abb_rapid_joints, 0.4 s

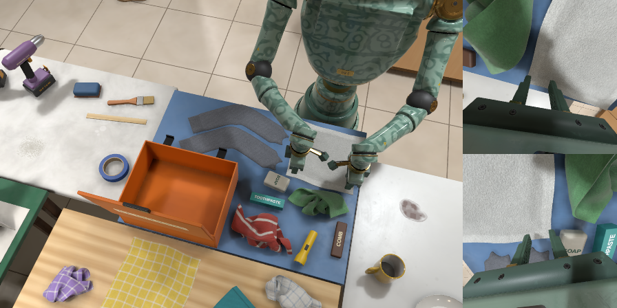R joints 45 14 -56 76 77 -113 -11, 474 -102 47, -1 0 -100, 100 7 -1, 36. L joints 41 6 -42 71 68 -118 -9, 489 92 49, 0 0 -100, -100 -7 0, 36. Torso joints 410. Base. Camera 1170 -130 1368, -46 -14 -88, -26 97 -2
T_ROB_R: MoveAbsJ [45.1,14.3,-55.8,75.9,77.3,-112.6,-11.4], vmax, fine, tool0;
T_ROB_R: g_MoveTo 36.0;
T_ROB_L: MoveAbsJ [40.8,6.0,-42.2,70.8,67.9,-118.2,-9.2], vmax, fine, tool0;
T_ROB_L: g_MoveTo 36.0;
Set_torso [409.8];
Set_base [0.0,0.0,0.0];

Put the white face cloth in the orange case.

T_ROB_R: MoveAbsJ [44.0,12.6,-56.5,70.4,72.5,-105.9,-16.6], vmax, fine, tool0;
T_ROB_L: MoveAbsJ [40.8,5.3,-43.7,64.9,63.4,-109.8,-14.7], vmax, fine, tool0;
Set_base [0.1,0.1,0.0];
